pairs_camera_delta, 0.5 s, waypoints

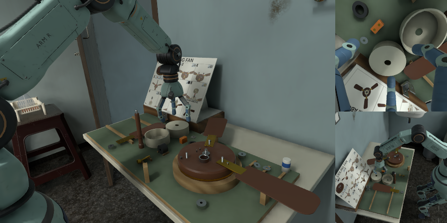R 26 20 870, 8 94 34, -84 -12 53, 94, tips 0 -67 147, 42 25 147, -42 24 147. Base. Camera 1198, -8 -93 -35

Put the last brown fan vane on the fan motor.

position x=-152 y=+25 z=+84 rotation rx=+1.4 ry=+14.7 rz=+5.6 grip=-1 thumb thumb_x=+0 thumb_y=+0 thumb_z=+0 index index_x=+0 index_y=+0 index_z=+0 middle middle_x=+1 middle_y=+0 middle_z=+0
